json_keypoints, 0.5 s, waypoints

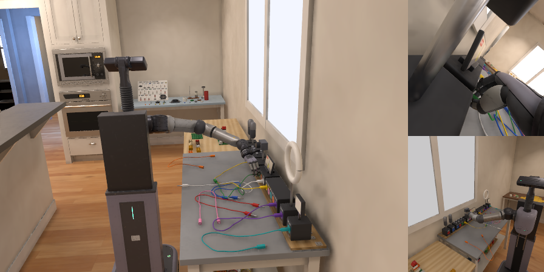R -81 -681 852, -37 -23 -90, -92 -3 38, 9, tips 9 28 104, 19 51 106, 2 50 107, -10 46 103. Base. Camera -1713 -328 1582, 96 -4 -29, -5 -100 -4
{"arm": {"points": [-37.2, -653.3, 960.2, -67.4, -680.9, 846.5, -94.6, -681.7, 857.7], "thumb": [9.3, 28.4, 103.9], "index": [18.5, 51.0, 106.0], "middle": [2.2, 49.9, 106.8], "ring": [-10.5, 45.8, 102.6]}, "base": [0.0, 0.0, 0.000]}

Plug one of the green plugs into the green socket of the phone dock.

{"arm": {"points": [-37.0, -655.2, 957.1, -71.3, -684.4, 845.5, -89.8, -685.1, 853.1], "thumb": [16.3, 55.6, 91.5], "index": [16.3, 31.9, 98.1], "middle": [4.4, 38.4, 101.0], "ring": [-10.2, 41.6, 100.8]}, "base": [0.2, -0.4, 0.001]}
